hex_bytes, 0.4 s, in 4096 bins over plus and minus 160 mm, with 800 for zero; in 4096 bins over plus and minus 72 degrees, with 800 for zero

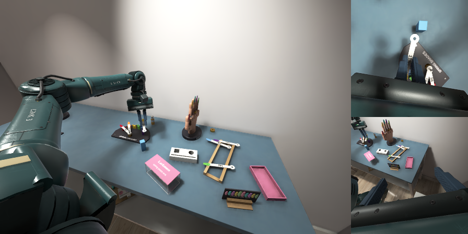R 378 84 -43, -13 56 82, 97 -12 23, 110. L -156 348 524, 7 97 -22, -96 0 -28, 10. Base. Head 35 31. Camera 439, 0 51 86, 100 0 0

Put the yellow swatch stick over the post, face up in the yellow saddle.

8008008008008008000004E8AA68047907FCA06FFE800800800800800
